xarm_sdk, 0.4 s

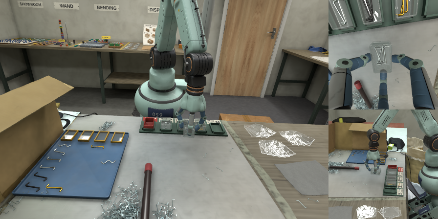R 373 120 84, 0 -1 -100, 62 78 -1, 43, tips 0 -36 146, 24 14 146, -22 13 146. Base. Camera 1017 14 488, -89 1 -45, -1 100 4
arm.set_servo_cartesian([373.3, 120.1, 83.8, -179.5, 0.3, 141.4])
arm.set_gripper_position(260)
arm.move_thumb(0.0, -35.8, 146.4)
arm.move_index(24.3, 13.7, 146.4)
arm.move_middle(-21.9, 13.0, 145.8)
base.move(0.0, 0.0, 0.0)

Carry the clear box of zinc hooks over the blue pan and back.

arm.set_servo_cartesian([342.4, 216.0, 83.2, -179.5, 0.1, 143.7])
arm.set_gripper_position(173)
arm.move_thumb(0.0, -25.3, 143.9)
arm.move_index(10.0, 4.0, 139.5)
arm.move_middle(-9.4, 8.5, 140.9)
